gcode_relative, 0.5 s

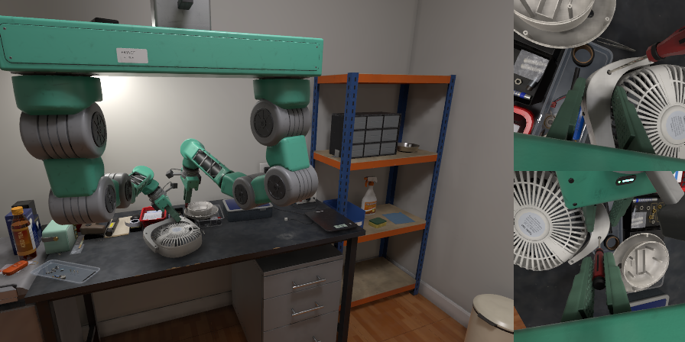R 513 -50 158, 24 13 -96, 96 9 25, 14. L 542 -13 72, -1 -55 -84, -100 -4 4, 37. Base. Camera -687 95 623, 90 -35 -27, -36 -93 0

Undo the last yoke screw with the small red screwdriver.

T1 G91 G1 X1.1 Y-0.4 Z-3.2 A-3.6 B-1.3 C14.3 S0.1
T2 G91 G1 X0.3 Y0.0 Z0.4 A0.0 B0.0 C0.0 S32.8
